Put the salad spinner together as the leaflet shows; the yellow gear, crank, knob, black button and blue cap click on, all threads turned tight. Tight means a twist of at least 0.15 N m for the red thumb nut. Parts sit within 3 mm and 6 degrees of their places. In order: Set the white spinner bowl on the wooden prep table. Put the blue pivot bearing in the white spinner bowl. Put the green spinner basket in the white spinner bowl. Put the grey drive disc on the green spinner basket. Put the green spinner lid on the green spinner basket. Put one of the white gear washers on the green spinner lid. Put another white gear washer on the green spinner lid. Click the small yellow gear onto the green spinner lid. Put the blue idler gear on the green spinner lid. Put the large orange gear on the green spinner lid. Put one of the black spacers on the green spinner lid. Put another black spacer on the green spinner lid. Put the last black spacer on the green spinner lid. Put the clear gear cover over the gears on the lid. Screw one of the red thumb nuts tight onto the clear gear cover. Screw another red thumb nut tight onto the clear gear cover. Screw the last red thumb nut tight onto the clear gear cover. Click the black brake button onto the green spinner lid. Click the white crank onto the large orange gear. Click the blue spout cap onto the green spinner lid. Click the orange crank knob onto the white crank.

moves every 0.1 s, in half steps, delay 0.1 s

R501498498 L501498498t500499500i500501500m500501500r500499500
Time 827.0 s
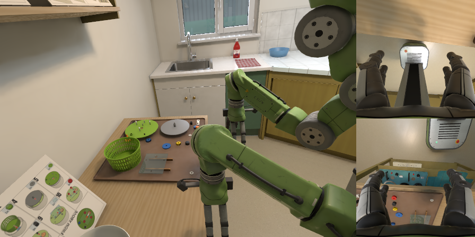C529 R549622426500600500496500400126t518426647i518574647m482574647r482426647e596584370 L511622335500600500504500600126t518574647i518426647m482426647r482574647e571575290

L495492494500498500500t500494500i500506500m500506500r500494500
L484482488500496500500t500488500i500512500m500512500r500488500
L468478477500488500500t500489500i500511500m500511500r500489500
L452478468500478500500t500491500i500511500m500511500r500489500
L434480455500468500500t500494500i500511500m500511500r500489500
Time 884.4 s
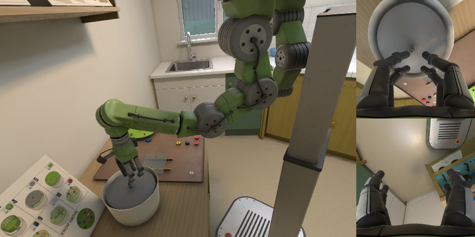C529 R603621532500600501436501423126t518426647i518574647m482574647r482426647e607584461 L443619380500600501434500575024t518520646i518480647m482480646r482520646e518575391

B513468477
B508482487
B507490489
B515487479
B526477464
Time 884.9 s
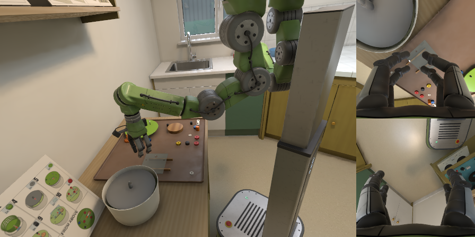C529 R617623549500600499431499428126t518426647i518574647m482574647r482426647e614584473 L446617409499600499440501580024t518520646i518480647m482480646r482520646e520575410

B535469453
B538465449
B535466453
B526475465
B513487482
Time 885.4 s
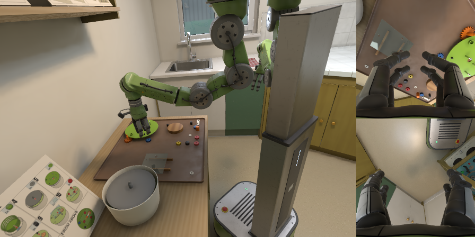C529 R632623566500600499421500439126t518426647i518574647m482574647r482426647e619584493 L442619454500600499453501588024t518520646i518480647m482480646r482520646e517575444

hold
hold
hold
hold
hold
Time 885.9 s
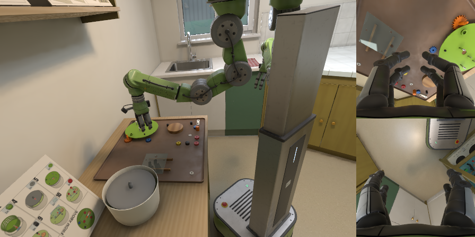C529 R636621564500600501419501442126t518426647i518574647m482574647r482426647e621584495 L443619458500600501455499589024t518520646i518480647m482480646r482520646e517575451

hold
hold
hold
hold
hold
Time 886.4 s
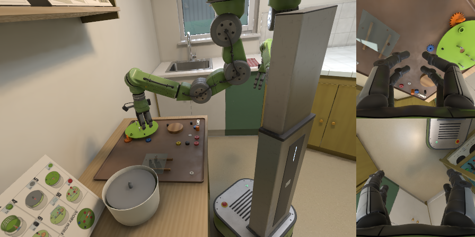C529 R636622568500600500419500442126t518426647i518574647m482574647r482426647e621584496 L443618462500600499455500589024t518520646i518480647m482480646r482520646e517575451

L495502514500496500500t500497500i500503500m500503500r500497500 B500500500
L490502537500492500500i500506499m500505499r500495499
L487504559500480500500t500499500i500502499m500502500r500498500
L483508572500468500500t500498500i500504499m500503499r500497499
L476512584502456501500t500494498i500510497m500509497r500491497
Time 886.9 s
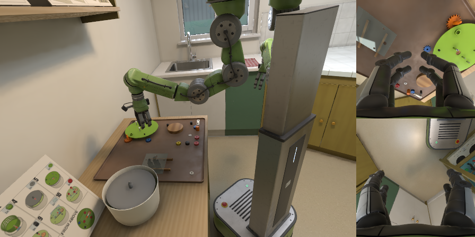C529 R636622567500600500419500442126t518426647i518574647m482574647r482426647e621584496 L441619467500600500449500586018t518518646i518484646m482483646r482516646e514576453

L471514595502448501500t500499500i500501500m500501500r500499500
L469518601502444501500t500501501i500496501m500497501r500503501
L471520602502444501500m500495502
L472522603502444501500r500503501
L472526601502446501500
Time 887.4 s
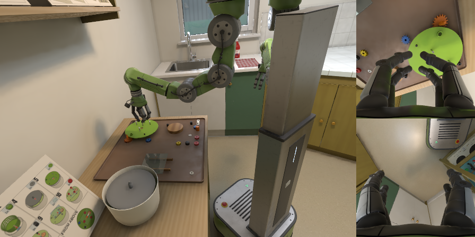C529 R636622567500600500419500442126t518426647i518574647m482574647r482426647e621584496 L433624492501600499417501555016t518517647i518485646m482484646r482516646e503577464

L475528590502450504500
L479530576502456504500
L485534558503468502500
L490534542503480502500
L494528523
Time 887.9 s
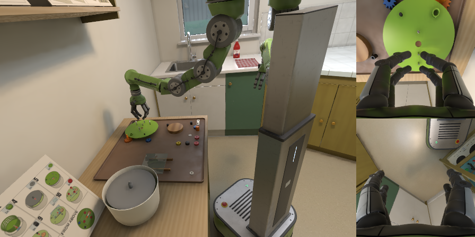C529 R636622567500600500419500442126t518426647i518574647m482574647r482426647e621584496 L426632514501600499402501517018t518517647i518483646m482483646r482517646e493573476

L499520509
L502510501502500501500
hold
L501498498
hold
hold
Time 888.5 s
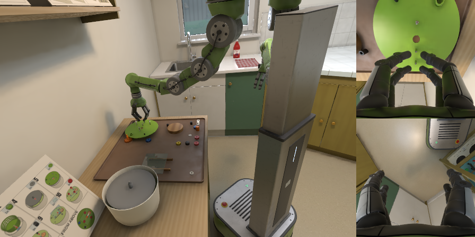C529 R636622567500600500419500442126t518426647i518574647m482574647r482426647e621584496 L425637517500600500401500513018t518517647i518483646m482483646r482517646e492573478

hold
L502510501
L502522504
L504530505
L502532504
L502528501
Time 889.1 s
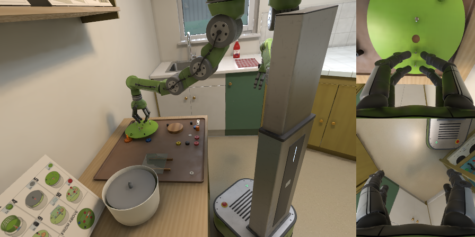C529 R636622567500600500419500442126t518426647i518574647m482574647r482426647e621584496 L425642518500600500401500513018t518517647i518483646m482483646r482517646e492573478

L501516498
L503506500
L504502498
hold
Lt500497500i500502500m500502500r500498500
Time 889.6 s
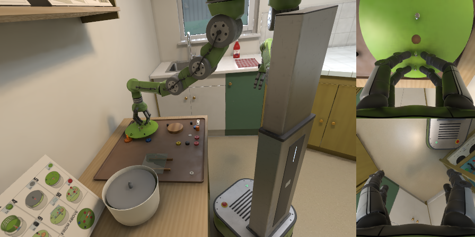C529 R636622567500600500419500442126t518426647i518574647m482574647r482426647e621584496 L425645518500600500401500513018t518517647i518483646m482483646r482517646e491573479

Lt500495500i500504500m500505500r500496500
Lt500495500i500504500r500496500
Lt500495500i500504500m500505500r500495500
Lt500495500i500504500m500505500r500495500
Lt500495500i500504500m500505500r500495500
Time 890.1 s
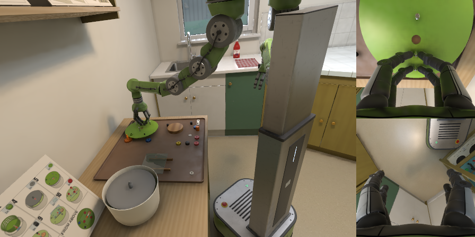C529 R636622567500600500419500442126t518426647i518574647m482574647r482426647e621584496 L425645518500600500401500513007t518510647i518488646m482489647r482512646e491573478

Lt500500499i500505500m500505500r500495500
Lt500500499i500505500m500500499r500499500
Lt500495498i500504498m500506497r500495498
Lt500489496i500510495m500512494r500488494
Lt500485494i500516491m500518491r500481490
Li500517491m500519491
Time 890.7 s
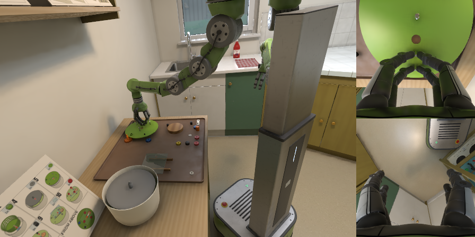C529 R636622567500600500419500442126t518426647i518574647m482574647r482426647e621584496 L425645518500600500401500514001t518508647i518491646m482491646r482509647e491573478

hold
Lt500490495i500514493m500516493r500486493
Lt500492496i500512495m500513495r500489495
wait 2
L501486498
L501472498
L501452498
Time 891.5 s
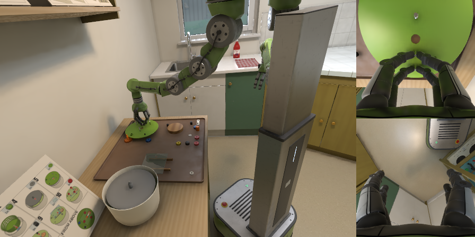C529 R636622567500600500419500442126t518426647i518574647m482574647r482426647e621584496 L425645518500600500401500514001t518507646i518491646m482491646r482508646e491573478

L502436494
L506432465498490499500t500491496i500513494m500514494r500487494
L509440433498476499500t500490495i500515492m500515493r500485493
L510454414498458499500t500488495i500517491m500517492r500483492
L511466409498444499500t500488494i500518491m500518491
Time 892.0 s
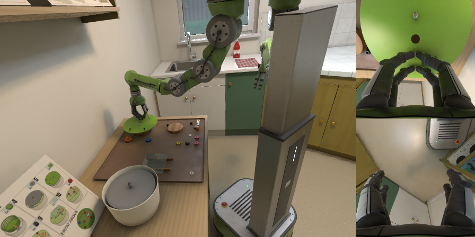C529 R636622567500600500419500442126t518426647i518574647m482574647r482426647e621584496 L426631511500600501400500506000t518507646i518491646m482492646r482508646e494574474

L509472408498436499500
L509476408498436499500
R502500501 L509478408498436499500
L509480408500436497500
L509480408500436497500
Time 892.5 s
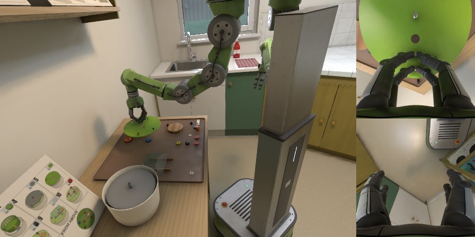C529 R636622567500600500419500442126t518426647i518574647m482574647r482426647e621584496 L428624488499600501411500454000t518507646i518491646m482492646r482508646e500579463

L511480407498434499500
L511482407497434498500
L511482407497436498500
L511482407498436499500
L511484407498436499500
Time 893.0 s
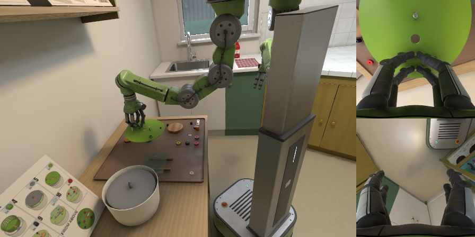C529 R636622567500600500419500442126t518426647i518574647m482574647r482426647e621584496 L431620465500600500450500413000t518507646i518491646m482492646r482508646e504581454

L511486407498436499500
L511486407498436499500
L511486407498436499500
L511486407501436498500
L511486407501436498500
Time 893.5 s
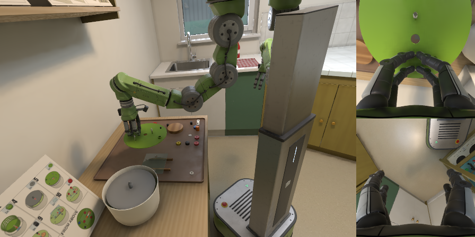C529 R636622567500600500419500442126t518426647i518574647m482574647r482426647e621584496 L433616441500600500506500400000t518507646i518491646m482492646r482508646e505581445

L509486408498438499500
L512488408498438499500
L512488408498438499500
L511488409498438499500
L511490409500436500500
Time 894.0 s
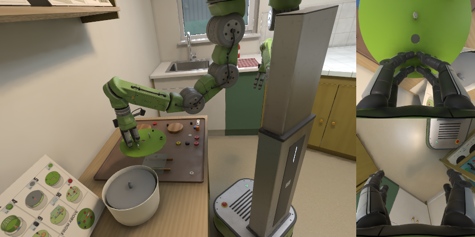C529 R636622567500600500419500442126t518426647i518574647m482574647r482426647e621584496 L436614417500600501559500419000t518507646i518491646m482492646r482508646e505579437

L512492408500436500500
L512492408500438500500
L512492408498438499500
L511492409497438500500
L511494409499436502500
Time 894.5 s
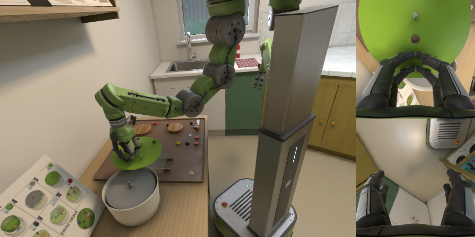C529 R636622567500600500419500442126t518426647i518574647m482574647r482426647e621584496 L438612393500600501593500464000t518507646i518491646m482492646r482508646e502577426

L511496409499440502500
L511498409500452500500
L511502417500468500500
L510506428499484502500
L508510441
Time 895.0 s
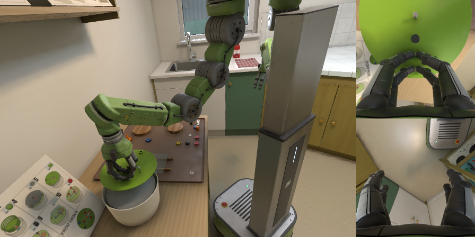C529 R636622567500600500419500442126t518426647i518574647m482574647r482426647e621584496 L441612369500600501600499510000t518507646i518491646m482492646r482508646e498575413

L506512465
L504512484
Le504474501
Le503472502
L500498503500500500500
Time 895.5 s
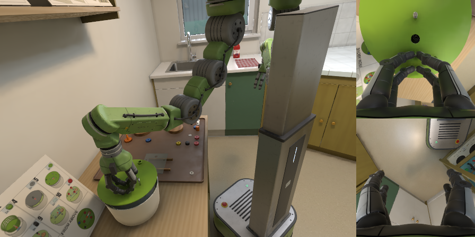C529 R636622567500600500419500442126t518426647i518574647m482574647r482426647e621584496 L442616360500600500599500512000t518507646i518491646m482492646r482508646e498574409

hold
Lt500489495m500517492r500482491
hold
hold
L503496502
